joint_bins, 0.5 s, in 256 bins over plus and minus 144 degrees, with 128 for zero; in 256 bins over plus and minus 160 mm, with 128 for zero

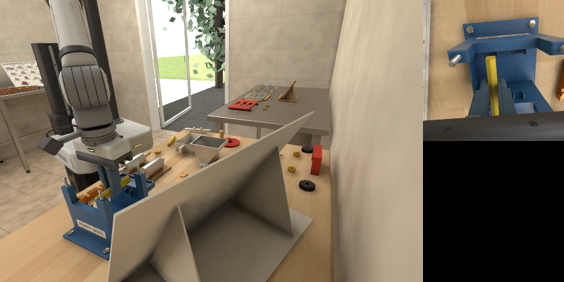R joints 21 26 108 2 47 54, 528 -170 958, -1 3 -100, -97 -25 1, 11. Torso joints 498. Base. Camera 966 -343 1245, -59 70 -39, 77 64 -2

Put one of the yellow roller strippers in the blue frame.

129 130 127 131 129 125 0 128 128 128 128
